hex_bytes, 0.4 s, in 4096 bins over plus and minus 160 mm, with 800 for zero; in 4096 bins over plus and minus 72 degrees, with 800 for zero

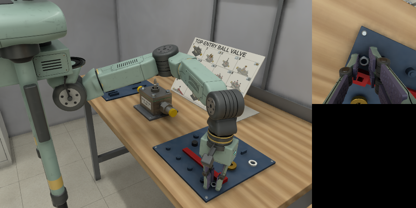R 161 512 516, 0 100 0, -82 0 57, 17. Base. Camera 534, 0 46 89, 100 0 0

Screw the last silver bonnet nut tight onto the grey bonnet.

7E583271A7FF80078FE27800800800
